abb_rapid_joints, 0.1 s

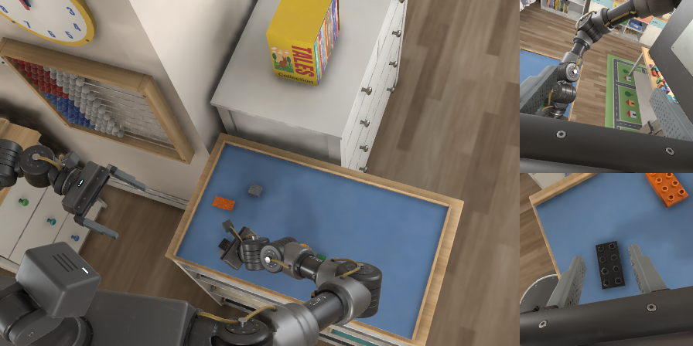R joints 36 32 -88 94 -15 -26 -132, 429 -53 57, 29 58 -76, 89 -45 0, 52. L joints 51 40 -33 136 -59 23 -93, 348 58 527, -27 -92 -28, -96 24 11, 110. Torso joints 928. Camera -5 -452 1615, 38 20 -90, 16 -98 -15
T_ROB_R: MoveAbsJ [35.9,31.8,-88.0,94.4,-15.2,-25.6,-132.1], vmax, fine, tool0;
T_ROB_R: g_MoveTo 51.7;
T_ROB_L: MoveAbsJ [51.3,40.1,-33.4,135.6,-58.9,23.1,-92.7], vmax, fine, tool0;
T_ROB_L: g_MoveTo 110.0;
Set_torso [927.6];

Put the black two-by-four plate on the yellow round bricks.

T_ROB_R: MoveAbsJ [35.4,31.0,-88.1,93.6,-14.3,-26.1,-132.6], vmax, fine, tool0;
T_ROB_L: MoveAbsJ [51.3,40.0,-33.4,135.6,-58.9,23.0,-92.8], vmax, fine, tool0;
